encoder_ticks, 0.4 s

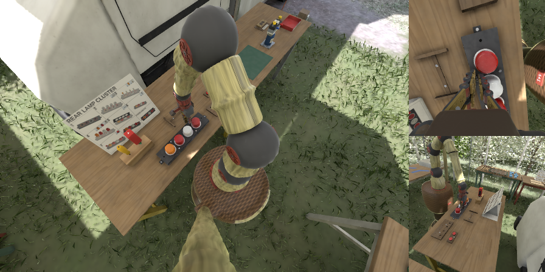R joints 5 3 42 109 0 25 83, 447 -38 77, 0 0 -100, -100 -2 0, 7. Torso joints 270. Base. Camera 23 156 897, 31 -24 -92, -60 -80 0
2108,2083,2529,3291,2049,2336,2995,7,270,0,0,2048

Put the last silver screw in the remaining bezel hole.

2108,2096,2537,3284,2048,2323,2996,0,270,0,0,2048
